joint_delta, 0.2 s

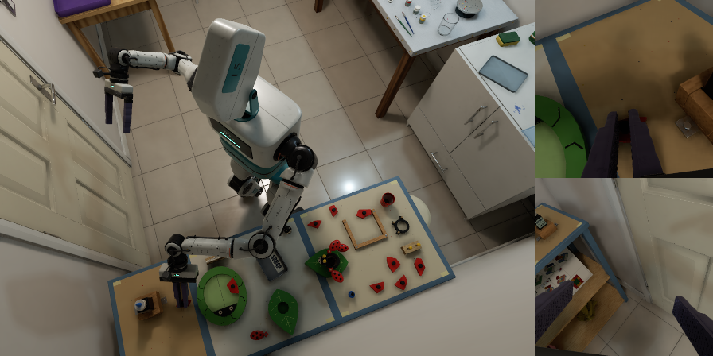R joints -27 54 68 125 -83 89 11, 368 -429 233, 68 34 -65, 12 -93 -36, 128. L joints 68 17 -80 70 25 -88 -86, 670 206 26, 54 45 -71, 64 -77 1, 13. Torso joints 382. Base. Camera 458 495 1339, -26 -28 -92, -67 74 -3

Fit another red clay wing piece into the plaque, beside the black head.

L508510504520506493489487 B500500500
